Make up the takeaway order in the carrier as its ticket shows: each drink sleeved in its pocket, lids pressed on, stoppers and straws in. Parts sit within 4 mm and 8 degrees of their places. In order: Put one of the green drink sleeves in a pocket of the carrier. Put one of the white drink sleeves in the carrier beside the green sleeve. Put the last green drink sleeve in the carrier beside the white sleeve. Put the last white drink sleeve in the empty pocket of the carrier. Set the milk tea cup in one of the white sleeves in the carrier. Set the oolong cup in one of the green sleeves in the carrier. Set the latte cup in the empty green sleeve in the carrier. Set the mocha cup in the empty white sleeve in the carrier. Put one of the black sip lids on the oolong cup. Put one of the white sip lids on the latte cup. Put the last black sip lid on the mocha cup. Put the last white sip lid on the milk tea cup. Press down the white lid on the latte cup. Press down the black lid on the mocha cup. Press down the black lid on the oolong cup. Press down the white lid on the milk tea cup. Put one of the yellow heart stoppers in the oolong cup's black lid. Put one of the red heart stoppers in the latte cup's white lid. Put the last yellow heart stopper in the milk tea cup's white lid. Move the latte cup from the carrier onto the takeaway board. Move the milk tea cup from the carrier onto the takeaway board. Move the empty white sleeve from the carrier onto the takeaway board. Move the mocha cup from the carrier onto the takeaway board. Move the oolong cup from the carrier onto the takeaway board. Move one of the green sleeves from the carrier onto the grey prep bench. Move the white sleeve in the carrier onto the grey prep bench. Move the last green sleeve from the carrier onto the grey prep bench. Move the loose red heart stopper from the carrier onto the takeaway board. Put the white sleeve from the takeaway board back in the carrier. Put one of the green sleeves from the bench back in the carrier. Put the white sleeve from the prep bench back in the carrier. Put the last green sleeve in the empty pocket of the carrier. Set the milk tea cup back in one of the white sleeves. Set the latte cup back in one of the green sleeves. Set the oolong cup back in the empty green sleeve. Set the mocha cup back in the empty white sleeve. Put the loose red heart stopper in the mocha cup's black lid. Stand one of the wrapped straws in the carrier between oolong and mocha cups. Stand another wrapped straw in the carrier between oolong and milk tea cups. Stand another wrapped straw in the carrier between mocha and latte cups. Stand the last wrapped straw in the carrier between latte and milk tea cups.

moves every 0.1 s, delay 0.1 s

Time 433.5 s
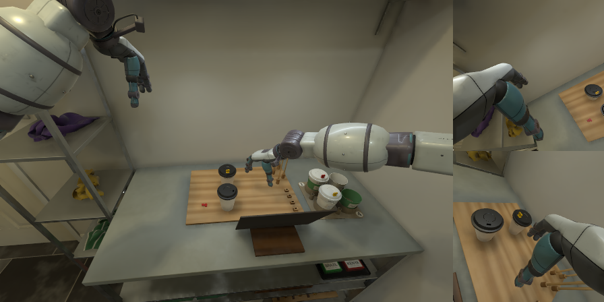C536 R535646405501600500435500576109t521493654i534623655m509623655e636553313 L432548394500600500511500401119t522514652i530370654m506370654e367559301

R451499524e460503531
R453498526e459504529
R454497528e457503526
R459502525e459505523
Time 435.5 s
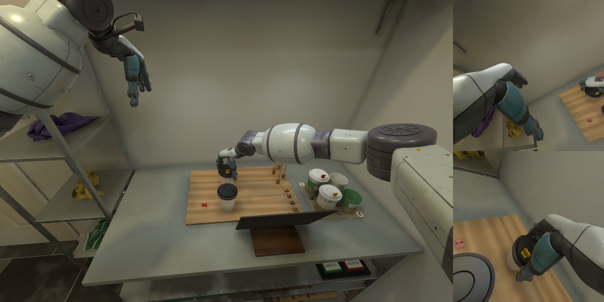C536 R501658424501600500436500577097t521501655i534619655m509618655e601564335 L432548393500600500511500401119t522514652i530370654m506370654e367559301

Rt501523501i499488501m500488499
Rt500493498i500503499m500504500
Rt500486497m500509500
Rt500488498m500499500
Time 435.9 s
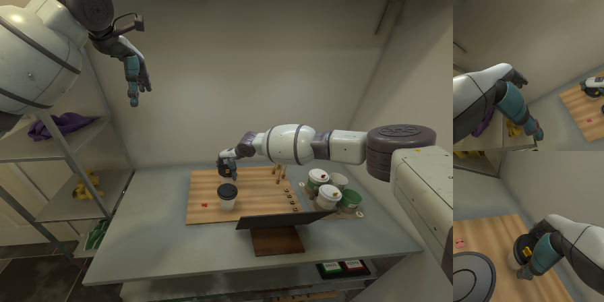C536 R501659424501600501436500577091t521504655i533617655m509615655e600564335 L432548394500600500511500401119t522514652i530370654m506370654e367559301

Rt500499500i500499500m500492500
Rt500508502i500496501m500489500
Rt500503500i500497500m500501500
Rt500503499i500496500m500502500
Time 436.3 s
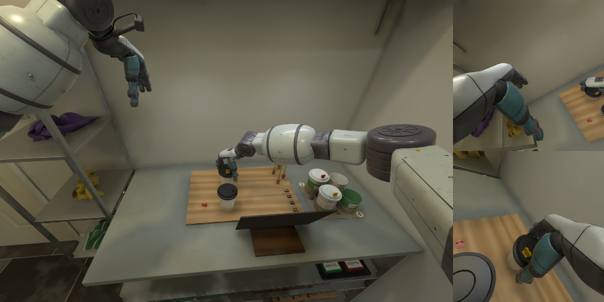C536 R501659424501600501436500577092t521501655i533617655m509610655e600564335 L432548394500600500511500401119t522514652i530370654m506370654e367559301

Rt500504499i500493500
Rt500508500i500491500
Rt500510500i500502500
R500500500t500501500i500502500m500498500
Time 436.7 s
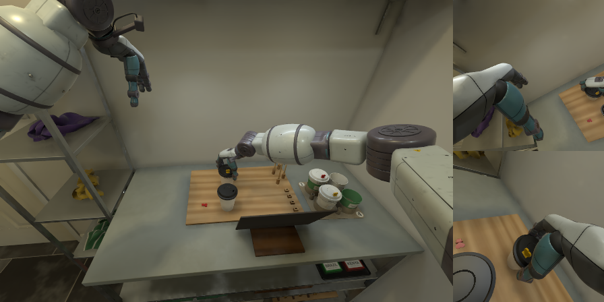C536 R501659424501600501436500577087t521505654i534611655m509612655e600564335 L432548394500600500511500401119t522514652i530370654m506370654e367559301

Rt500503500i500499500m500497499
Rt500504500i500494500m500495499
Rm500496500
Rt501508500i499493500m500494500
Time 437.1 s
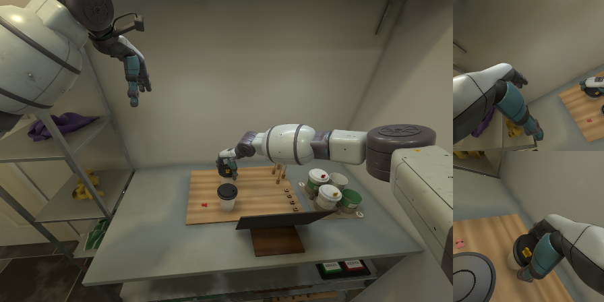C536 R501659424501600501436500577084t521506653i534612655m509610654e600564335 L432548394500600500511500401119t522514652i530370654m506370654e367559301

Rt501509500
hold
hold
R500498500
R501491500e502492500
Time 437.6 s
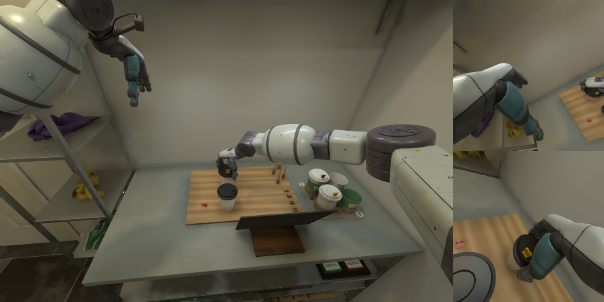C536 R501659424501600501436500577083t522506653i533611655m509609654e600564335 L432548394500600500511500401119t522514652i530370654m506370654e367559301

R504483499e506488498
R515478496e517487493
R529480492e527488488
R542483490e536489483
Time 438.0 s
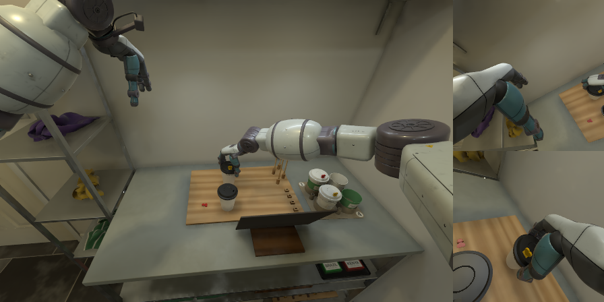C536 R506652423501600501436500577083t522506653i533611654m509609654e604560334 L432548394500600500511500401119t522514652i530370654m506370654e368559301

R549483489500501501500e541489478
R552486487e541490475
R552487488499501500500e539491474
R552486488e536491474
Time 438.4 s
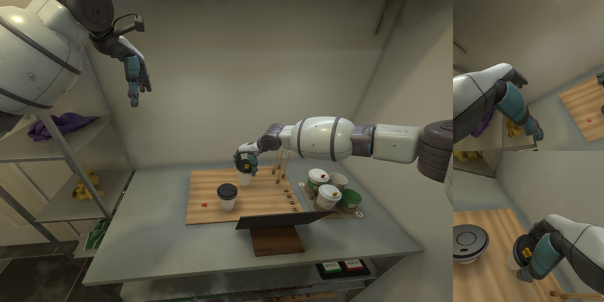C536 R526646418500600502437499578083t522506653i533611654m509609654e621556325 L432548394500600500511500401119t522514652i530370654m506370654e367559301

R551487487499501500500e535492472
R551486488e534493470
R552486488499501500500e531494470
R552487487e529494469
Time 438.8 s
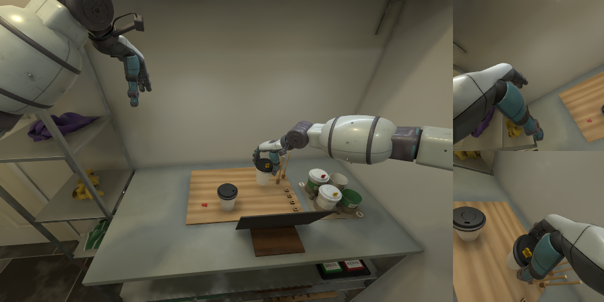C536 R549640413500600501438499578083t522506653i533611654m509609654e637552312 L432548394500600500511500401119t522514652i530370654m506370654e367559301

R552486488t499509501e528494468
R551486488500501500500e526496469
R551487488e524497469
R551485489e522497468
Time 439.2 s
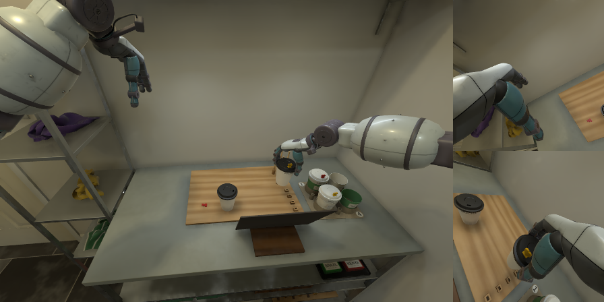C536 R572635407500600501439499579084t521506654i533611654m509609654e649550298 L432549394500600500511500401119t522514652i530370654m506370654e367559301

R551485489499501499500e519497469
R552488487e517498471
R552488488499501500500e517498470
R551487489500501500500e515498471
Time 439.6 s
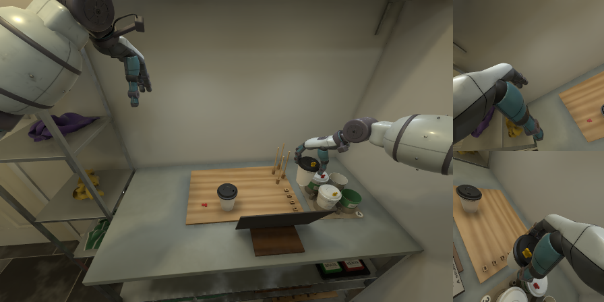C536 R595629402501600501440500580084t521506654i533611654m509609654e658549285 L432548394500600500511500401119t522514652i530370654m506370654e367559301

R551487488500501500500e513499473
R552486488500501500500e512498473
R552492487e510500476
R552494488500501499500e508500479
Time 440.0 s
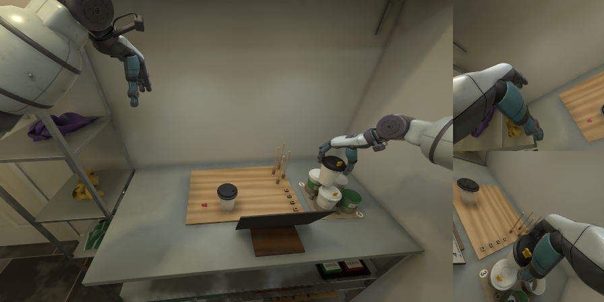C536 R618624397501600501441500580084t521506654i533611654m509609654e664548272 L432548394500600500511500401119t522514652i530370654m506370654e367559301

R552497489
R549505489499501500500
R544516489499501500500
R532522494
